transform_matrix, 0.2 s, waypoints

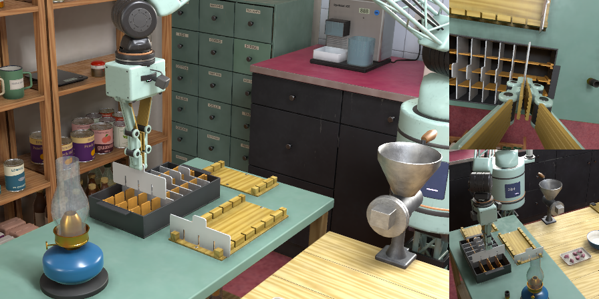R 872 -436 153, 0 1 -100, 100 2 0, 1. Camera 1943 627 747, -75 -56 -35, -61 79 3
matrix: -0.024 1.000 -0.003 0.872 1.000 0.024 0.011 -0.436 0.011 -0.003 -1.000 0.153; gripper: 0.001

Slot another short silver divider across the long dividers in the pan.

matrix: -0.026 1.000 -0.001 0.873 1.000 0.026 0.000 -0.441 0.000 -0.001 -1.000 0.145; gripper: 0.000
